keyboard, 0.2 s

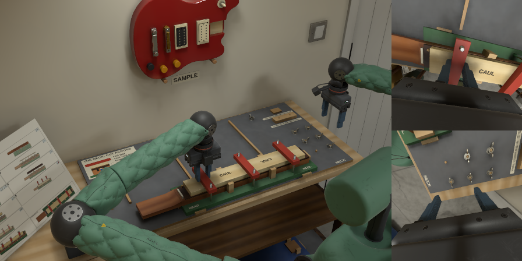R 506 1018 1529, 0 100 0, -44 0 90, 80. L 13 1056 1248, 0 100 0, 90 0 43, 27. Base. Camera 1150, -1 57 82, 100 1 0

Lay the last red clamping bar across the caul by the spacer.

R> a1 r2 L> z11
